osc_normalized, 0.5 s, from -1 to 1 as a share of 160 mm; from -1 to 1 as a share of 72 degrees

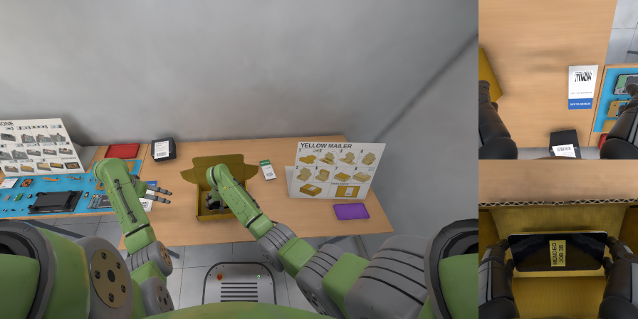R 432 76 35, -1 0 -100, -10 100 0, 126, tips 19 -81 142, 18 80 143, -18 80 143, -18 -81 143. L 407 401 133, 4 0 -100, 0 100 0, 126, tips 19 101 127, 18 -102 129, -18 -101 129, -18 103 129. Base. Head 0 55. Camera 106 2 863, 57 0 -82, 0 -100 0

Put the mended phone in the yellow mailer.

[-0.001, 0.004, -0.117, 0.000, -0.002, -0.002, -1.00, 0.000, -0.101, -0.037, 0.000, 0.153, -0.051, 0.000, 0.152, -0.048, 0.000, -0.169, -0.056, 0.000, 0.000, 0.000, 0.000, 0.000, 0.000, -1.00, 0.000, 0.000, 0.000, 0.000, 0.000, 0.000, 0.000, 0.000, 0.000, 0.000, 0.000, 0.000, 0.000, 0.000, 0.000, 0.000, 0.000]
